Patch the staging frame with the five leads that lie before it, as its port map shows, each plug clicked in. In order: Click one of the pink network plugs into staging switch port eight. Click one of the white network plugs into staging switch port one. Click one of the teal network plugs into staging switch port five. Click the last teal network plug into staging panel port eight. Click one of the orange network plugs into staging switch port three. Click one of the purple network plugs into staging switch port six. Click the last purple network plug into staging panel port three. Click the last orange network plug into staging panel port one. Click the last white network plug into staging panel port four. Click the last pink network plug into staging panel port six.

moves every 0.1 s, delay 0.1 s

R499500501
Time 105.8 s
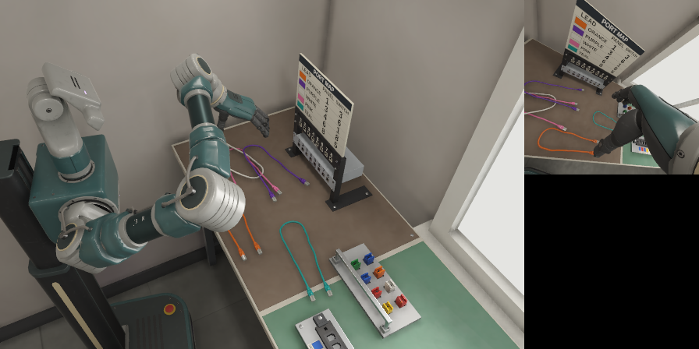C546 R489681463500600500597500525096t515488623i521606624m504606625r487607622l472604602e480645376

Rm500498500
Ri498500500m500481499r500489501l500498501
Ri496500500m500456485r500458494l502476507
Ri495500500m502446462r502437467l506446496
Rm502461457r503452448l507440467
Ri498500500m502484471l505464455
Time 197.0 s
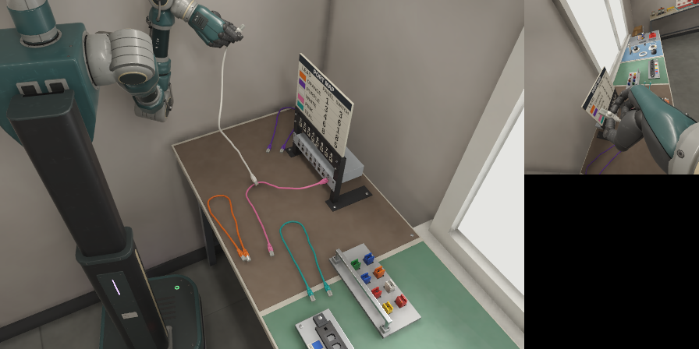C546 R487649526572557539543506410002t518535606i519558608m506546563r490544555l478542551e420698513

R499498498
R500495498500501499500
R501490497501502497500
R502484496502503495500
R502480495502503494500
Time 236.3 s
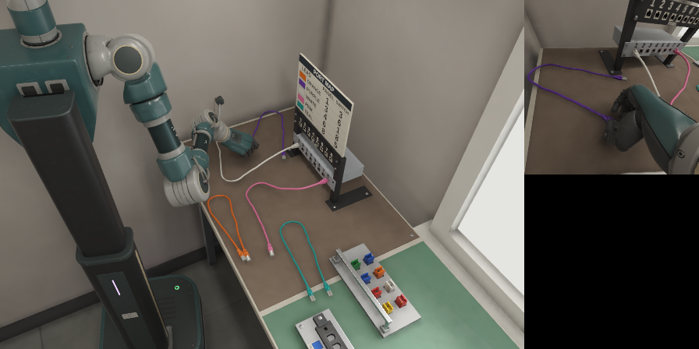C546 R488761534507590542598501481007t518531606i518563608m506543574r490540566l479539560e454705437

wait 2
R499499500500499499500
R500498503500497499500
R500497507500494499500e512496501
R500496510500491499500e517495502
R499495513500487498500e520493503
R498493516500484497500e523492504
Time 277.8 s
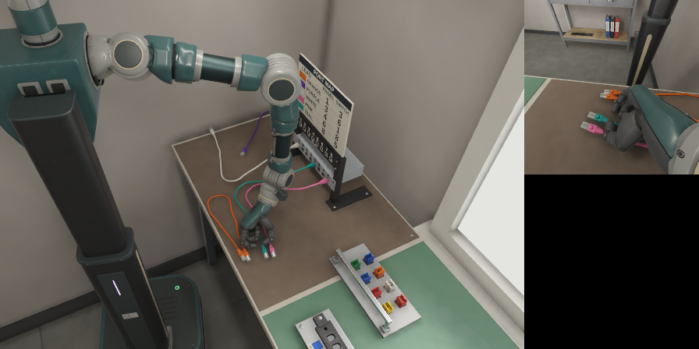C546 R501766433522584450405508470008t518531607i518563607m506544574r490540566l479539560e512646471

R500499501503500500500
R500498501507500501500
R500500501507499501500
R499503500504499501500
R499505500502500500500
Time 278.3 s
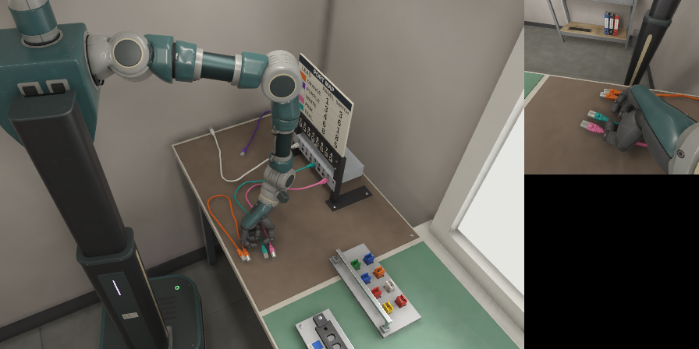C546 R501766433522587456405509470008t518531607i518563607m506544574r490540566l479539560e512644471

R499505500
R499499500500500500500i499501500
R499499500t499500501i499501501
hold
hold
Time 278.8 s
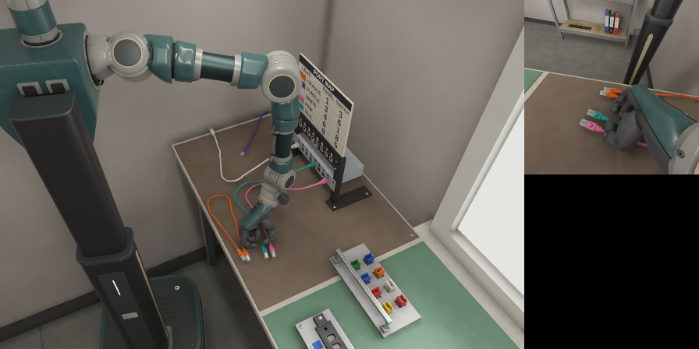C546 R501767433521588458405509470008t518531607i518563607m507544574r490540566l479539560e512644471

hold
hold
hold
hold
Rt500502500i500499501
Rt500505500i500496501
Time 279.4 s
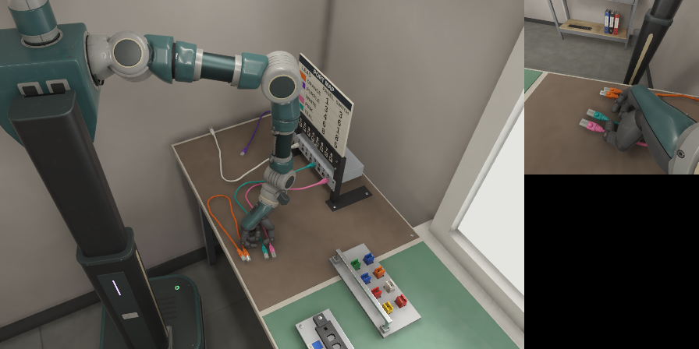C546 R501767434521588458405509470007t517531607i518563607m507544574r490540566l479539560e512644471

Ri501495500
Ri501495500
Rt500502500i501495500
Ri500495500
Rt500502500i500495500
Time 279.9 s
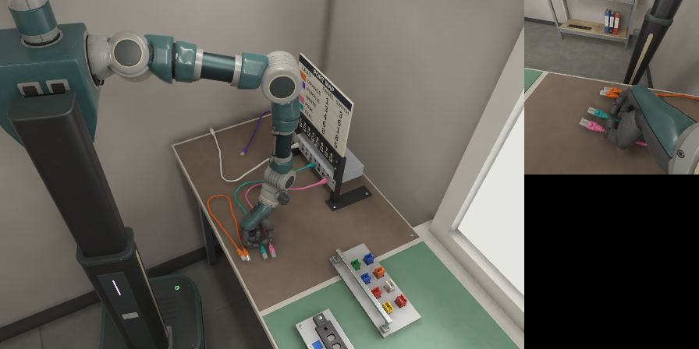C546 R501767434521588458405509470000t518536607i519556608m507544574r490540566l479539560e512644471

Rt500503500i501495499
Ri501495499
R499500499t500505499i501495498
R499501499t500503498i500496498
Rt501509494i502491493m500500498r500500498l500500498
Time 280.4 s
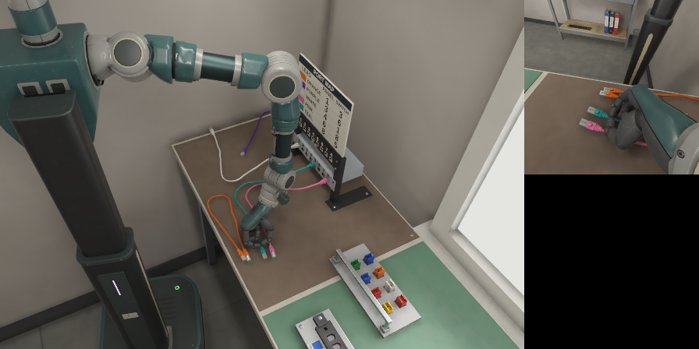C546 R501767434521588458405509470000t518537607i519552609m507544574r490540566l479539560e512644471

Rt502514491i503487490m500500497r500500497l500500497
Rt502516490i504486489m500500497l501500497
Rt502516491i503486490m500500497r500500497l501501497
Rt502518489i504484488m500500497r500500497
Ri504483487l500500498
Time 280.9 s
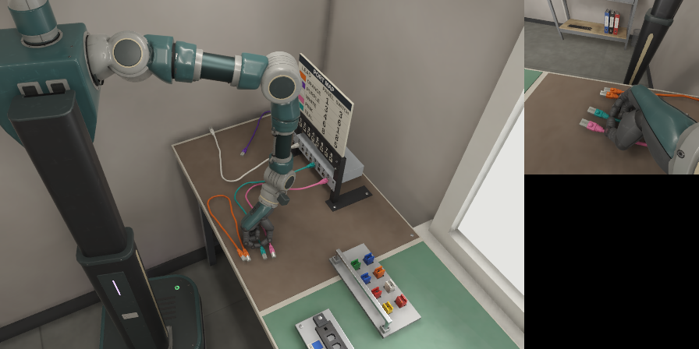C546 R501767433521588458405509470000t518537607i519552608m507544570r490540562l479539556e512644470

Rt502514491i503488490r499500500l500499500
Rt501504497i501499496m500500502r500500502l500500502
Rt500496500i499509499m500499504r500500504l500499503
Rt500493502i499511500m500499504r500500504
Rt499491502i498510501m499499503l500500502
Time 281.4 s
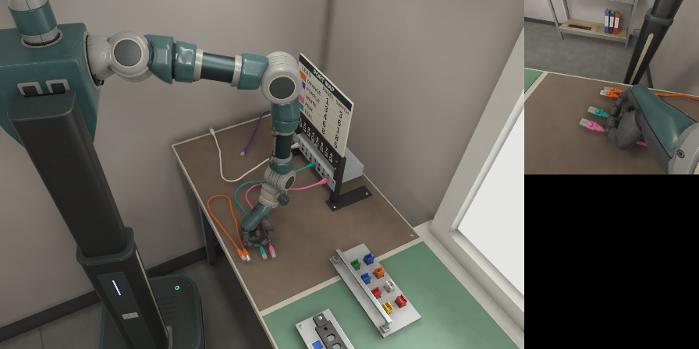C546 R501767433521588458405509470000t518538605i519555607m507544570r490540563l479539557e512644470

Rt500495500m499500502r500500502
Rt500499499i499504501l500500501
Rm500501501l500500501
R499497500i499503502
R499492500
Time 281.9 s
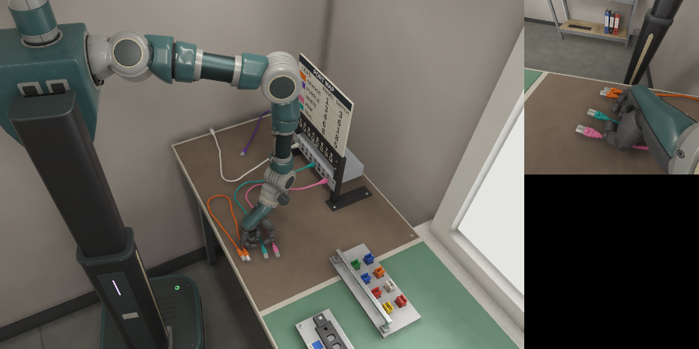C546 R501767433521588458405509470008t518530607i518563607m506543574r490540566l479539559e512644470

R500489498i500501501
R501490496i500498500
R501493496i500498499
R500496498
hold
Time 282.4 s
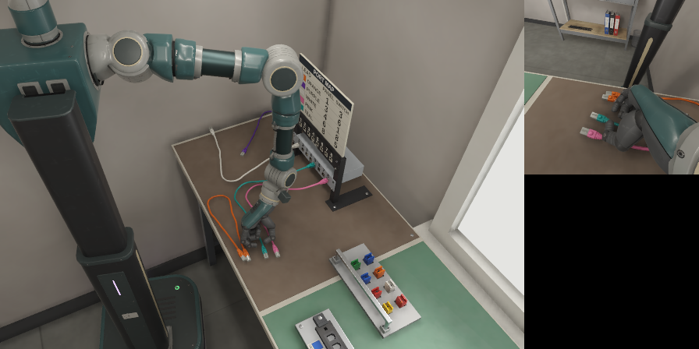C546 R502763432521588458405509470008t518530606i517564608m506544574r490540566l479539559e512641473

Ri500499500
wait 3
R500500499
R502500497501499501500
R503500496501498502500
R502501496501497502500
